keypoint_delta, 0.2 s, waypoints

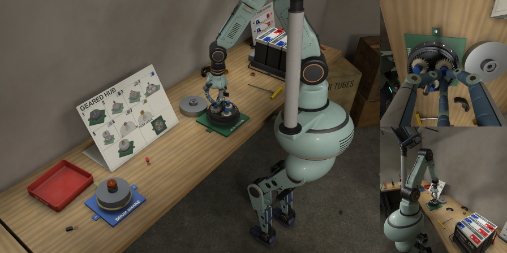R 111 1024 1437, 1 100 0, -40 1 91, 13, tips 0 -13 147, 13 7 146, -13 8 147. Base. Camera 1133, -1 63 77, 100 1 0

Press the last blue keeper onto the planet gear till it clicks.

R500501500497501508503501492t500505500i496498500m504497500
